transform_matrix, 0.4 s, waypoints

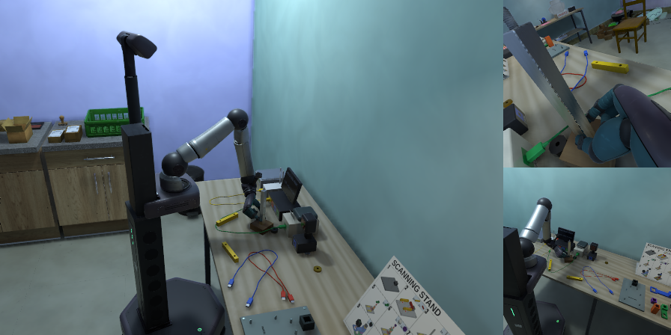R 409 -187 59, 31 -76 -57, -92 -38 0, 6, tips 15 32 124, 16 60 126, 7 45 62, -10 42 56, -22 42 51. Base. Camera -429 -1578 1096, 44 79 -43, 88 -48 2
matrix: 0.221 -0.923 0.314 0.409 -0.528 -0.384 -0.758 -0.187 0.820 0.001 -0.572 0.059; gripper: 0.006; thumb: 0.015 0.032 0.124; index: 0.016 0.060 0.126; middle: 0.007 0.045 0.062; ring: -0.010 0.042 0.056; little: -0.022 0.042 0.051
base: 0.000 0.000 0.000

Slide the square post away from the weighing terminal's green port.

matrix: 0.216 -0.925 0.313 0.409 -0.527 -0.380 -0.760 -0.186 0.822 -0.001 -0.570 0.059; gripper: 0.007; thumb: 0.015 0.029 0.124; index: 0.015 0.062 0.126; little: -0.021 0.041 0.051
